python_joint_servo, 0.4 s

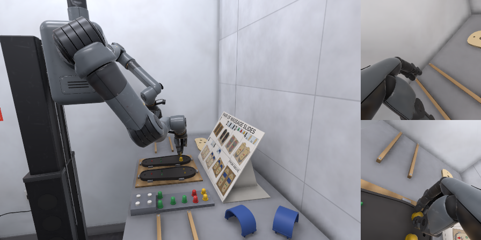R joints 30 5 -68 77 26 -45 6, 438 185 56, 0 1 -100, 40 92 1, 6, tips 17 35 123, 25 58 125, 6 58 124, -13 42 57. L joints 60 98 -97 127 -141 72 -49, 360 404 173, 0 1 -100, -40 -92 -1, 96, tips 17 12 122, 29 -106 124, 6 -107 125, -13 -40 67. Torso joints 818. Base. Camera 174 -812 479, 26 94 -23, 96 -27 -3
right.servo_j([0.525, 0.096, -1.190, 1.351, 0.456, -0.792, 0.103])
right.gripper.move(0.006)
right.move_thumb(0.017, 0.035, 0.123)
right.move_index(0.025, 0.058, 0.125)
right.move_middle(0.006, 0.058, 0.124)
right.move_ring(-0.013, 0.042, 0.057)
left.servo_j([1.043, 1.705, -1.695, 2.213, -2.462, 1.251, -0.862])
left.gripper.move(0.096)
left.move_thumb(0.017, 0.012, 0.122)
left.move_index(0.029, -0.106, 0.124)
left.move_middle(0.006, -0.107, 0.125)
left.move_ring(-0.013, -0.040, 0.067)
torso.move(0.818)
base.move(0.000, 0.000, 0.000)

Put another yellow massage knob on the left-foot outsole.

right.servo_j([0.526, 0.087, -1.192, 1.324, 0.460, -0.772, 0.096])
right.gripper.move(0.000)
right.move_thumb(0.017, 0.048, 0.119)
right.move_index(0.024, 0.050, 0.122)
right.move_middle(0.006, 0.051, 0.121)
right.move_ring(-0.013, 0.043, 0.056)
left.move_ring(-0.013, -0.040, 0.066)
